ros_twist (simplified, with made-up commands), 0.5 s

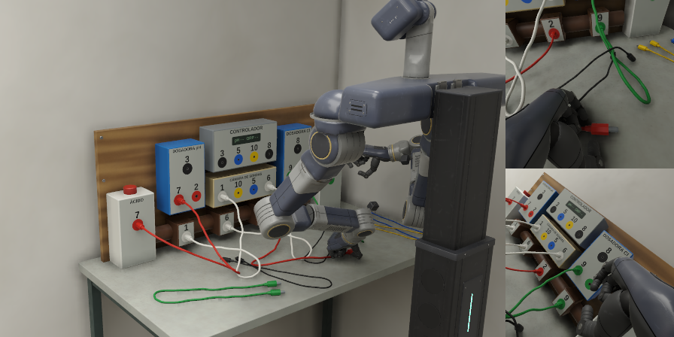R 494 -323 218, 52 31 -80, 62 51 60, 12, tips 17 28 106, 17 67 108, 6 43 74, -10 40 66, -21 39 59. L 351 -157 -1, 9 -50 -86, -99 -17 0, 20, tips 17 -23 106, 17 -72 107, 6 -44 73, -10 -40 67, -21 -39 60. Base. Camera -866 1221 769, 75 -61 -26, -63 -78 1

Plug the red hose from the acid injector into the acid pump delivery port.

right_twist: {linear: {x: 0.000, y: 0.000, z: 0.000}, angular: {x: 0.00, y: 0.00, z: 0.00}}
right_gripper: {position: 0.013}
right_thumb: {thumb_x: 0.000, thumb_y: 0.000, thumb_z: 0.000}
right_index: {index_x: 0.000, index_y: 0.000, index_z: 0.000}
right_middle: {middle_x: 0.000, middle_y: 0.000, middle_z: 0.000}
right_ring: {ring_x: 0.000, ring_y: 0.000, ring_z: 0.000}
right_little: {little_x: 0.000, little_y: 0.000, little_z: 0.000}
left_twist: {linear: {x: 0.000, y: 0.000, z: 0.000}, angular: {x: 0.00, y: 0.00, z: 0.00}}
left_gripper: {position: 0.019}
left_thumb: {thumb_x: 0.000, thumb_y: 0.000, thumb_z: 0.000}
left_index: {index_x: 0.000, index_y: 0.000, index_z: 0.000}
left_middle: {middle_x: 0.000, middle_y: 0.000, middle_z: 0.000}
left_ring: {ring_x: 0.000, ring_y: 0.000, ring_z: 0.000}
left_little: {little_x: 0.000, little_y: 0.000, little_z: 0.000}
cmd_vel: {linear: {x: 0.000, y: 0.000}, angular: {z: 0.000}}
